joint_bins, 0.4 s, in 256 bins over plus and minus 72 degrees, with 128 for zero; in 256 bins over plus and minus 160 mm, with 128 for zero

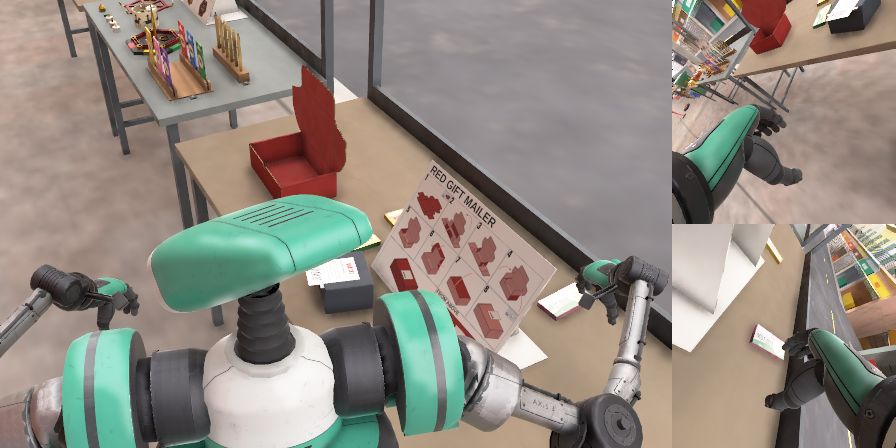R joints -24 54 54 84 77 -62 -52, 357 -697 108, 10 -27 -96, 98 16 6, 78, tips 15 0 124, 21 93 126, 4 93 125, -13 94 122, -28 95 107. L joints 10 73 -6 128 67 -61 13, 443 260 138, 1 0 -100, -89 45 -1, 73, tips 15 -3 124, 21 -91 126, 4 -91 125, -13 -91 121, -28 -92 108. Torso joints 242. Base. Camera -565 20 1111, 78 -14 -61, -18 -98 0

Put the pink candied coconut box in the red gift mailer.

167 145 75 96 146 141 102 207 128 128 128 128 128 128 128 128 128 128 128 128 128 128 128 128 128 128 128 128 128 128 194 128 128 128 128 128 128 128 128 128 128 128 128 128 128 128 128 128 128 128
